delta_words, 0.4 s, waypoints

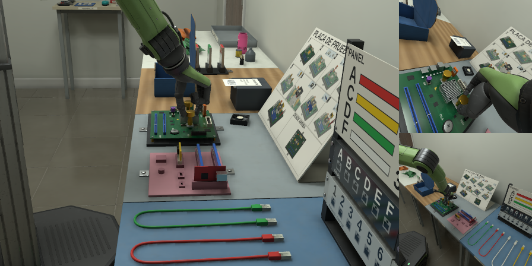R -14 402 1096, -3 100 1, 82 2 58, 14, tips 17 25 124, 15 65 125, 6 44 73, -10 41 65. Base. Camera 1273, 1 39 92, 100 -2 0

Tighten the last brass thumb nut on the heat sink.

R tipaway 0 close 5t482505500i517496500m500500499r500500499 B500500500
